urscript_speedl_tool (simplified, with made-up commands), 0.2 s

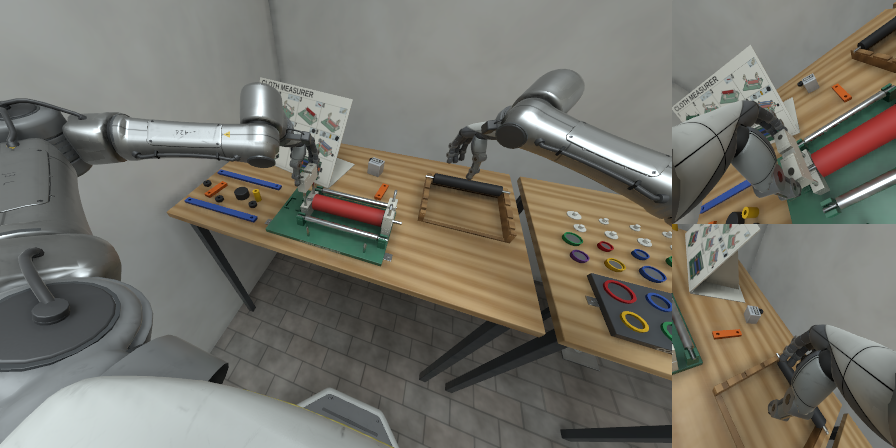R 339 357 544, 0 100 0, -16 0 99, 64, tips 12 11 134, 25 91 136, 7 91 136, -11 92 131. L -85 381 552, 2 100 0, -34 0 -94, 78, tips 11 -5 134, 26 -99 135, 7 -99 135, -11 -47 60. Base. Camera 540, 0 73 68, 100 0 0

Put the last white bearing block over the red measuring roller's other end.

right: speedl(in_tool([0.000, 0.000, 0.000, 0.00, 0.00, 0.00]), a=5)
right: rq_move(98)
right: set_thumb([0.000, 0.000, 0.000])
right: set_index([0.000, 0.000, 0.000])
right: set_middle([0.000, 0.000, 0.000])
right: set_ring([0.000, 0.000, 0.000])
left: speedl(in_tool([-0.003, -0.001, 0.028, 0.00, 0.00, 0.00]), a=5)
left: rq_move(100)
left: set_thumb([0.000, 0.000, 0.000])
left: set_index([0.000, 0.000, 0.000])
left: set_middle([0.000, 0.000, 0.000])
left: set_ring([0.000, 0.000, 0.000])
set_base([0.000, 0.000, 0.00])
